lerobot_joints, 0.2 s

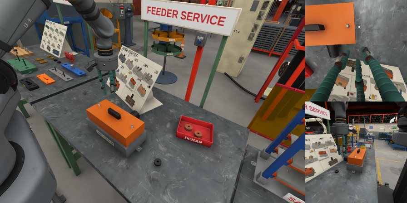R joints -67 45 44 95 -13 48 -38, 498 288 962, 0 -1 -100, -73 69 -1, 42. Torso joints 848. Base. Camera 178 -286 1385, 60 53 -60, 70 -71 7
{"j1.pos": -66.7, "j2.pos": 45.4, "j3.pos": 43.6, "j4.pos": 95.1, "j5.pos": -13.3, "j6.pos": 48.4, "j7.pos": -37.6, "grip.pos": 33, "t1.pos": 848.4, "forward.pos": 0.0, "left.pos": 0.0, "turn_left.pos": 0.0}

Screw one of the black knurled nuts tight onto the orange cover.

{"j1.pos": -64.9, "j2.pos": 40.1, "j3.pos": 51.8, "j4.pos": 88.0, "j5.pos": -12.1, "j6.pos": 46.2, "j7.pos": -55.8, "grip.pos": 33, "t1.pos": 848.5, "forward.pos": 0.0, "left.pos": 0.0, "turn_left.pos": 0.0}
